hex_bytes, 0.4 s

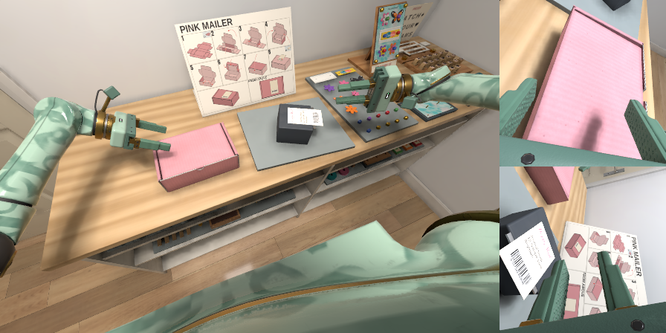R 259 334 458, -97 22 13, -22 -98 3, 31. L -250 412 367, 80 56 22, 42 -24 -88, 90. Base. Camera 523, 0 84 54, 100 0 0

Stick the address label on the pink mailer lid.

7AF7EA7A17D581F7F0B8F90D8678229115709A52E1800800800
